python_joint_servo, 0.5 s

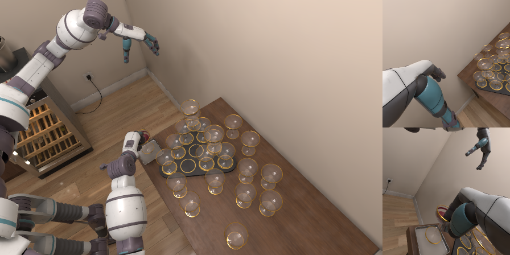R joints 64 33 -73 128 -151 44 -155, 483 179 121, 18 39 -90, 36 83 43, 0, tips 20 44 152, 27 63 154, 7 66 153. L joints 62 71 -13 118 70 -91 31, 620 445 406, 0 0 -100, -100 0 0, 119, tips 21 13 152, 30 -130 154, 6 -130 154. Torso joints 495. Camera 644 -530 1123, 8 58 -81, 95 -29 -11
right.servo_j([1.122, 0.574, -1.278, 2.226, -2.629, 0.770, -2.705])
right.gripper.move(0.000)
right.move_thumb(0.020, 0.044, 0.152)
right.move_index(0.027, 0.063, 0.154)
right.move_middle(0.007, 0.066, 0.153)
left.servo_j([1.078, 1.246, -0.225, 2.062, 1.213, -1.592, 0.534])
left.gripper.move(0.119)
left.move_thumb(0.021, 0.013, 0.152)
left.move_index(0.030, -0.130, 0.154)
left.move_middle(0.006, -0.130, 0.154)
torso.move(0.495)

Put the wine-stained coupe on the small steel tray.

right.servo_j([1.135, 0.598, -1.277, 2.221, -2.603, 0.746, -2.717])
right.move_thumb(0.027, 0.071, 0.142)
right.move_index(0.028, 0.047, 0.148)
right.move_middle(0.006, 0.058, 0.149)
